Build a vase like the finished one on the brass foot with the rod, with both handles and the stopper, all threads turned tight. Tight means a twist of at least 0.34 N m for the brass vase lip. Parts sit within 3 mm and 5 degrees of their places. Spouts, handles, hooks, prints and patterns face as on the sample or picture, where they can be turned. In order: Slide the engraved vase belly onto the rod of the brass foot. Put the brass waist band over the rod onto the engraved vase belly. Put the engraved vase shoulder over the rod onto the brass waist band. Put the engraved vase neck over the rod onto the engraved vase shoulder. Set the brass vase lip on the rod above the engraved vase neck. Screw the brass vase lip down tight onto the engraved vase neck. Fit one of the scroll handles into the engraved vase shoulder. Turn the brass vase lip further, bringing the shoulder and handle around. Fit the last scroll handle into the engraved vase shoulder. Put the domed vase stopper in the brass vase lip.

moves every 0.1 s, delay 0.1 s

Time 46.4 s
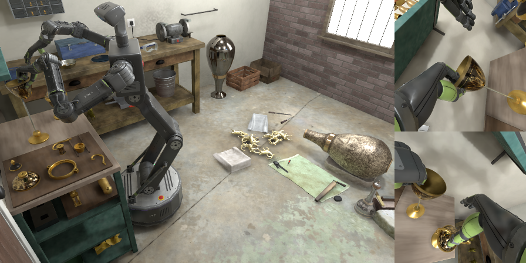C536 R278645619494600499403494478096t515488623i521606624m504606625r487607622l472604602e311619700 L275658577456587478586534463000t514462624i523451624m504447625r490457556l478458551e348666523

Lt507480492m501510495
hold
hold
L502498497502501504500
L501499494504502508500
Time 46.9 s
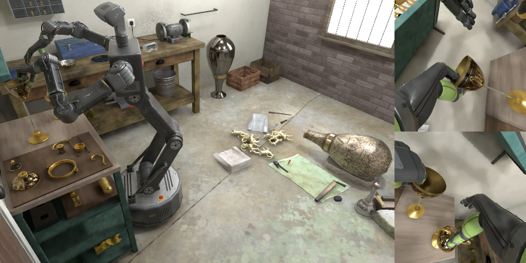C536 R278645619494600499403494478096t515488623i521606624m504606625r487607622l472604602e311619700 L275658577456587478587534464000t515462624i523450625m506447625r490457556l478458551e348666523

R502499500 L501500491505502509500
L501500491505502509500
hold
hold
L501497501500500501500m500511494
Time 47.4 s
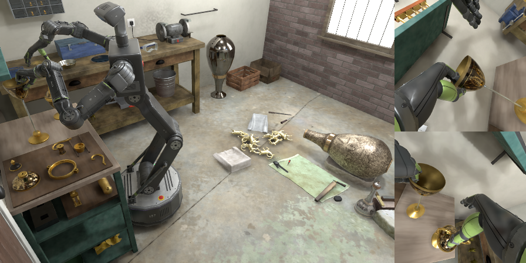C536 R278645619494600499403494478096t515488623i521606624m504606625r487607622l472604602e311619700 L275658573445582485580547464000t514462624i523451625m506447625r490457556l478458551e355672518

L501498501
hold
L501499499500500501500
L501500498501500502500i498507497m497511493
L500501498501500503500
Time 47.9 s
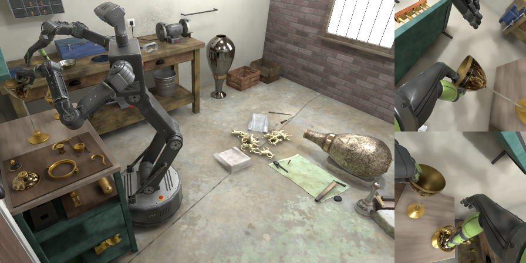C536 R278645619494600499403494478096t515488623i521606624m504606625r487607622l472604602e311619700 L274658574444582485580548464000t515462624i523451625m508447625r490457556l478458551e356672518

L500501499500500503500
L501501500
L501502500
L501504500
L501504500
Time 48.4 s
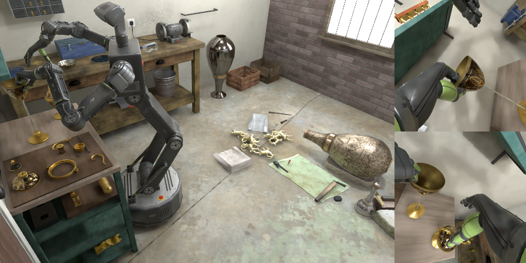C536 R278645619494600499403494478096t515488623i521606624m504606625r487607622l472604602e311619700 L274660573442580485578550464000t515462624i524451625m506447624r490457556l478458551e357674517

L502504500
L501507500
L501519501
L500533501
L500541501i497509496m500507496e517519498
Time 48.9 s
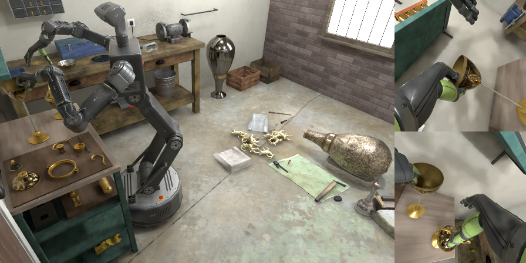C536 R278645619494600499403494478096t515488623i521606624m504606625r487607622l472604602e311619700 L274664573441580486578551464000t516462624i524449625m505449623r490457556l478458551e360677517

L501540500i496511495m500504498
L502541501t499479492i497512495m500501500
L502545502t495481492
L500538503t492483493
L501537504t491482493
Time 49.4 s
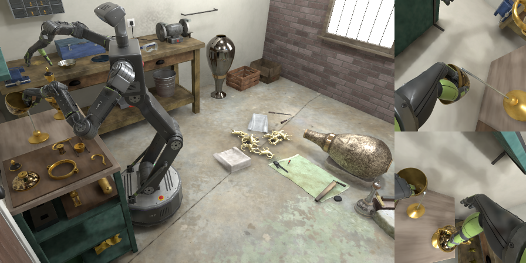C536 R278645619494600499403494478096t515488623i521606624m504606625r487607622l472604602e311620699 L274686572442580485579551465000t525462624i523446626m505454621r490457556l478458551e369687517

L502536504
L502536504t490482493i498511496m500501500
L501536504
L500535504e510510506
L500524505t488481493
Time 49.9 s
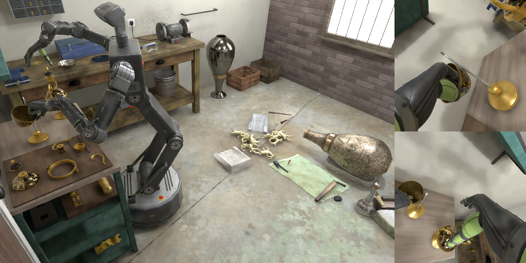C536 R278645619494600499403494478096t515488623i521606624m504606625r487607622l472604602e311620700 L274706572442580485579550465000t524463624i523446626m505455621r490457556l478458551e377696520

L501512505
L501504506t487480492i498510496
L500503505
L500501505t486480492
hold
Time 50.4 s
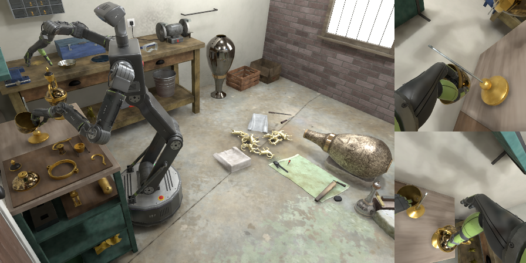C536 R278645619494600499403494478096t515488623i521606624m504606625r487607622l472604602e311619700 L274715572442580485579551465000t524463625i523447626m505455621r490457556l478458551e380698522

L500497506t485481492i499510496
hold
hold
L501497504t490484494i499508497
Lt496493498i500503499
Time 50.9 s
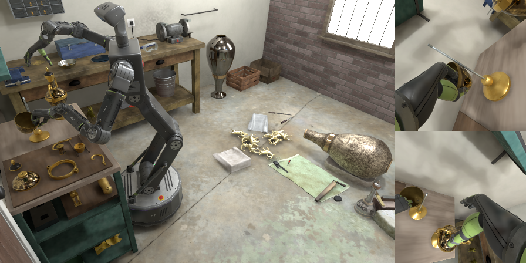C536 R278645619494600499403494478096t515488623i521606624m504606625r487607622l472604602e311619700 L274716572442580486579551465000t521463624i523447626m505455621r490457556l478458551e380698522

Lt501501500i500499500m500499500
Lt500503500i500497500m500497500
Lt499505500i500495500m500495501
Lt495510499i500485500m500485502r500502504l501502502
Lt492508499i500487499m501485503l501502503
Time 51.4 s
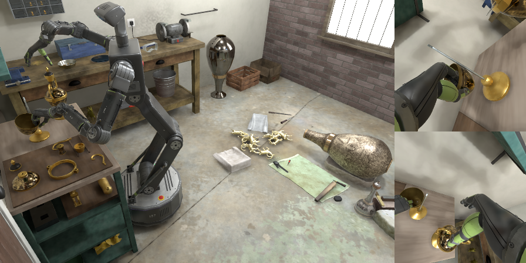C536 R278645619494600499403494478096t515488623i521606624m504606625r487607622l472604602e311619700 L274716573442580486579550464005t523468625i523444626m505452621r490457556l478458551e380698522

Lt490504498i500489498m501487503r500502507l501502506
Lt492501499i501495498
L501499500t498497500i501502500m500497501l500501503
Lt501496501i501505501m500498501r500500502l500500502
Li500505501r500500502l500500502
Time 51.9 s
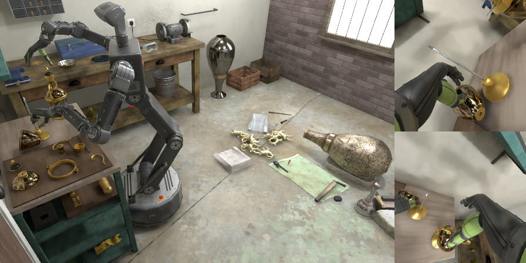C536 R278645619494600499403494478096t515488623i521606624m504606625r487607622l472604602e311619700 L274715573442580486578551464028t513476624i524430624m506436625r490459563l479461557e380698522

hold
Lr500500502
hold
hold
hold
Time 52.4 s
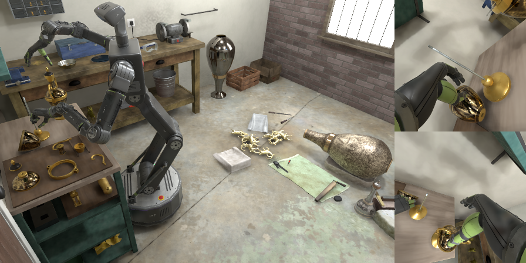C536 R278645619494600499403494478096t515488623i521606624m504606625r487607622l472604602e311619700 L274715573442580486578551464023t514472625i524435625m506435625r490460566l479461559e380698522

hold
hold
hold
hold
hold
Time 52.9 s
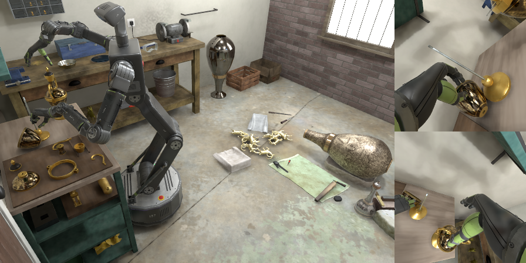C536 R278645619494600499403494478096t515488623i521606624m504606625r487607622l472604602e311619700 L274715573442580486578551464023t514472625i524435625m506435625r490460566l479461559e380698522

hold
hold
L501491500501500498500t501503500i500497500m500497500
L500484500501499495500
L494484496502497490500t500502500
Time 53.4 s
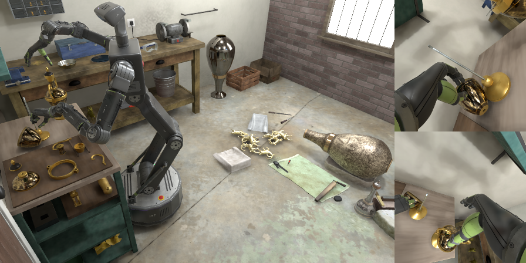C536 R278645619494600499403494478096t515488623i521606624m504606625r487607622l472604602e311619700 L274714573443581486579550464024t515473625i524434625m506434626r490460566l479461559e379698521

L490490493504496486500
L488493490505496484500
L488493489505496484500
L489491488505495484500
L490491488505496484500
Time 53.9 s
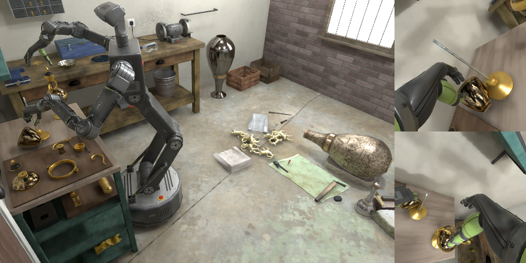C536 R278645619494600499403494478096t515488623i521606624m504606625r487607622l472604602e311619700 L269710569465593489591531472028t515475625i524432625m506432626r490460566l479461559e367689521

L490491488505496484500
L489492488506496485500
L488495490506496485500
L487499490506495485500
L486502493507495485500
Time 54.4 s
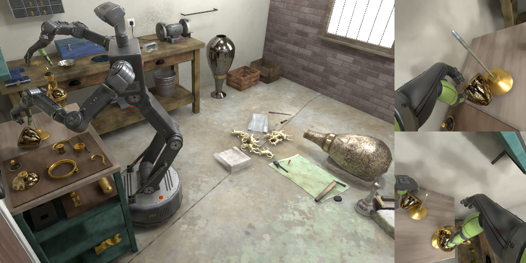C536 R278645619494600499403494478096t515488623i521606624m504606625r487607622l472604602e311619700 L264707563495600497598504481028t515475625i524432625m506432626r490460566l479461559e355679524

L486506495507496485500
L486508496507496485500
L488510497507496485500
L491513497506496487500
L493514498505496489500
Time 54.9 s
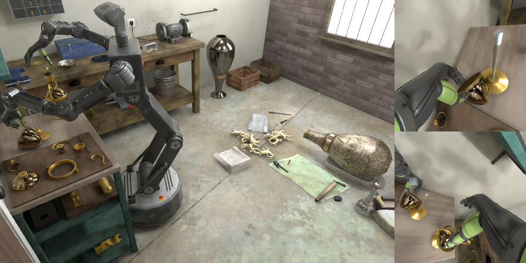C536 R278645619494600499403494478096t515488623i521606624m504606625r487607622l472604602e311619700 L257711561524597510597478488028t515475625i524432625m506432626r490460566l479461559e343670535

L497509498504497493500
hold
hold
hold
hold
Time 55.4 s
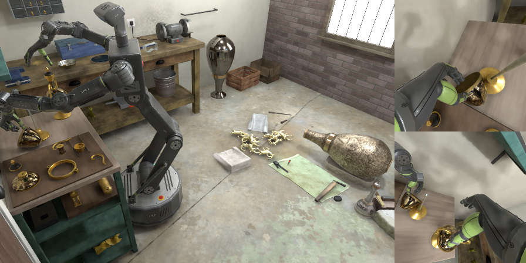C536 R278645619494600499403494478096t515488623i521606624m504606625r487607622l472604602e311619700 L255715561534593517594467490028t515475625i524432625m506432626r490460566l479461559e338664542

hold
hold
L503499500
L503499500
hold
hold
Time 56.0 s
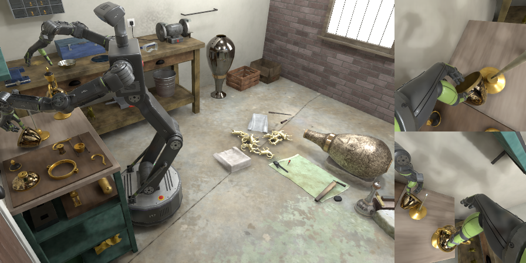C536 R278645619494600499403494478096t515488623i521606624m504606625r487607622l472604602e311619700 L256715561534593516594467490028t515475625i524432625m506432626r490460566l479461559e338665541

L508503501
L514507502
L516509501
L515508501500501500500
L514509501
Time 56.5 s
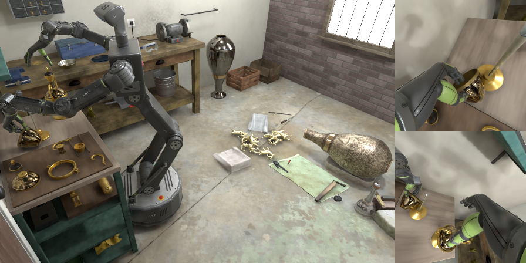C536 R278645619494600499403494478096t515488623i521606624m504606625r487607622l472604602e311619700 L260717561534593516594468490028t515475625i524432625m506432626r490460566l479461559e342670538

L513508501
L509504501
hold
hold
Lt500493500i500504500m500505500
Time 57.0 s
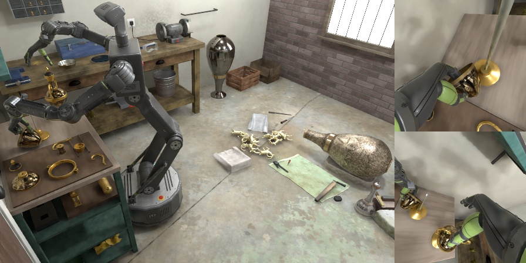C536 R278645619494600499403494478096t515488623i521606624m504606625r487607622l472604602e311619700 L264721561534593516594468489028t515475625i524432625m506432626r490460566l479461559e346675535

hold
Lt500494500i500504500m500506500
Lt500494500i500505500m500506500
Lt500495500m500506500
Lt500495500i500505500m500506500
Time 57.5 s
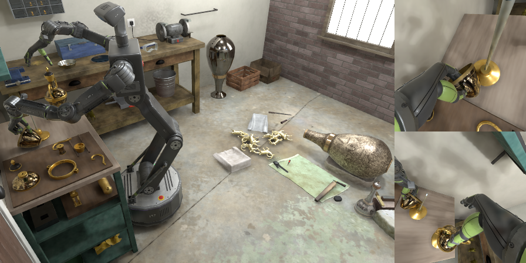C536 R278645619494600499403494478096t515488623i521606624m504606625r487607622l472604602e311619700 L264721561534593516594467489013t515466625i524437625m506440626r490460566l479461559e345675535

Lt500494500i500499500m500506500
Lt500499500m500506500
Lt500498499i500501500m500503500
Lt501487495i499508498m500505496r500500499l500500499
Lt503475489i498513496m499510493r500500497l500500497
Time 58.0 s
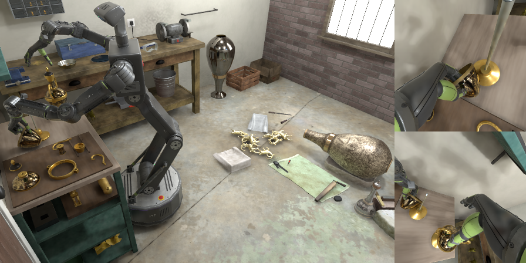C536 R278645619494600499403494478096t515488623i521606624m504606625r487607622l472604602e311619700 L264721561534593516594467489007t515464625i524439626m506446626r490460566l479461559e345675535

Lt504468484i497515494m499513491l501500497
Lt504470485m499514492r500500497
L503493500t503472487i499510496r500500497l501499498
L505487500i499511496l501499498
L506483499r499500497l500500498
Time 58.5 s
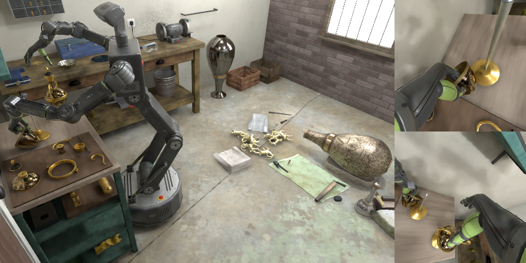C536 R278645619494600499403494478096t515488623i521606624m504606625r487607622l472604602e311619700 L265720561534593516594467489000t516459624i523443624m509447624r491460562l479460555e346675534

L506483499r499500497l500500498
L505483499
L505485500r500499497l500499498
L503490500
hold
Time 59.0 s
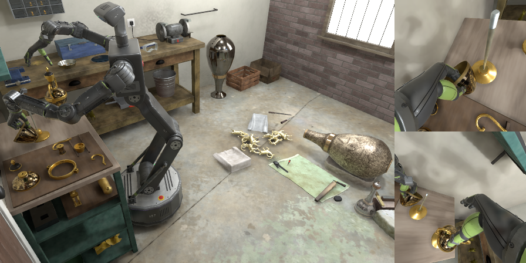C536 R278645619494600499403494478096t515488623i521606624m504606625r487607622l472604602e311619700 L267713561534593516594468489000t517459624i524443624m509447624r490459558l479460552e347674531

Lm496514492r500499499l500499499
hold
hold
Lr500499499
L501497501
hold
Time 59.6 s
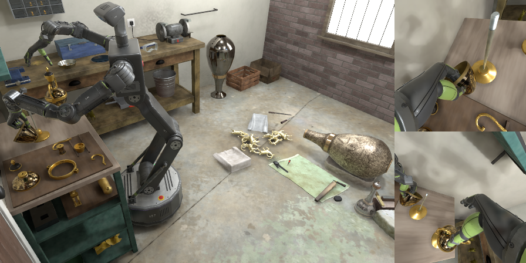C536 R278645619494600499403494478096t515488623i521606624m504606625r487607622l472604602e311619700 L267712561534593516594467489000t516459624i524443625m507447624r490458557l478458551e346673531

hold
hold
L502486501499500502500e499493496
L504474500499502504500
L513464499499505510500
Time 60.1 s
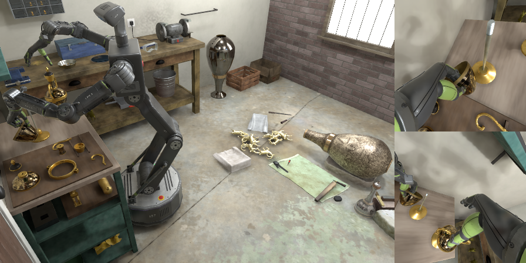C536 R278645619494600499403494478096t515488623i521606624m504606625r487607622l472604602e311619700 L267709561532593515594469489000t516459624i523443625m507446624r490457556l478458551e346672531

L523460498498508514500t501474487
L528457497498509516500
L528456497499509517500
L522456500500509517500
L514454502500509517500
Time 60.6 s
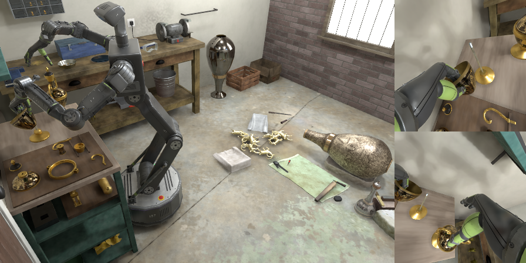C536 R278645619494600499403494478096t515488623i521606624m504606625r487607622l472604602e311619700 L278688560508599510597495476000t516459624i523443625m507446624r490457556l478458551e357673518

L505453504500509517500
L499453506501510517500
L495454510502510517500
L494457515503509517500
L495465525503509517500
